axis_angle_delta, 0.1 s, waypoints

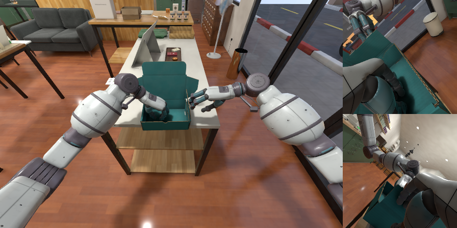R 690 -135 914, 17 50 -85, -6 87 50, 46, tips 21 25 153, 30 91 155, 6 91 155. L 712 72 824, 15 -1 -99, 3 100 0, 14, tips 21 -40 153, 30 -74 154, 6 -75 155. Base. Head 0 47. Camera 219 0 1373, 68 0 -73, 0 -100 0

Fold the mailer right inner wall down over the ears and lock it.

right position: 2.0 3.0 -1.0; rotation: 0.28 0.72 0.64 0.2; gripper: 4.6; thumb: 0.0 0.0 0.0; index: 0.0 0.0 0.0; middle: 0.0 0.1 -0.1
left position: -0.1 0.0 -1.1; rotation: 0.94 0.31 0.12 0.5; gripper: 2.5; thumb: 0.0 0.1 0.0; index: 0.1 -1.9 0.4; middle: 0.0 0.0 0.0
base: 0.0 0.0 0.0
head: -0.1 0.0
